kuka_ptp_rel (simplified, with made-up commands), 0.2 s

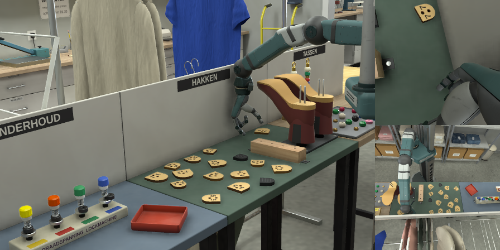R joints -52 79 43 57 -36, 449 492 857, -1 -59 -81, 3 80 -59, 47, tips 15 4 124, 15 89 125, 6 43 74. Torso joints 738. Base. Camera -1530 538 1440, 96 10 -28, 9 -99 -4

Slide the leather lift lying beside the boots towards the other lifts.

PTP_REL {A1 0.42, A2 1.20, A3 -2.44, A4 1.95, A5 0.07}
GRIP(47.1)
